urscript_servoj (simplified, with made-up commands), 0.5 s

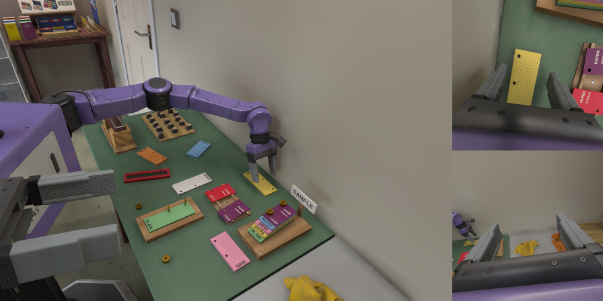R joints 115 100 117 134 78 56 0, 427 -296 489, 93 35 -7, 36 -91 20, 94. L joints 93 35 77 50 91 81 -69, 692 271 57, 19 -29 -94, -83 -55 1, 69. Torso joints 666. Base. Camera 541 -493 708, 1 81 -59, 100 1 4
right: servoj([2.0115, 1.7465, 2.0407, 2.3368, 1.3653, 0.9851, 0.0054])
right: rq_move(0)
left: servoj([1.6269, 0.6094, 1.3394, 0.8802, 1.5888, 1.4129, -1.1970])
left: rq_move(67)
set_torso([0.666])
set_base([0.000, 0.000, 0.0000])

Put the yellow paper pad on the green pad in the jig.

left: servoj([1.6217, 0.5990, 1.3417, 0.8556, 1.5920, 1.4128, -1.2282])
set_base([0.000, 0.000, 0.0003])
